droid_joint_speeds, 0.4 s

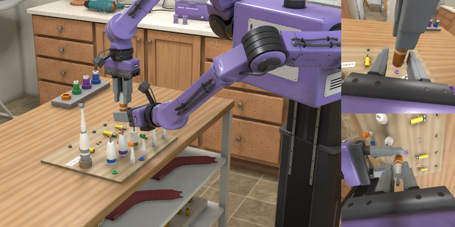R joints 153 -15 -13 114 42 -52 147, 460 -276 173, 0 0 -100, 35 -94 0, 22. L joints 102 -13 43 80 116 -35 16, 460 -274 122, 14 -96 -25, -99 -14 -1, 42. Torso joints 785. Base. Camera 1300 1019 742, -57 -73 -37, -79 62 0

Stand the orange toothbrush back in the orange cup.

[0.00, 0.00, 0.00, 0.00, 0.00, 0.00, 0.00, 0.86, 0.02, 0.04, 0.00, 0.07, 0.02, -0.02, -0.04, 0.56, 0.000, 0.000, 0.000, 0.000]
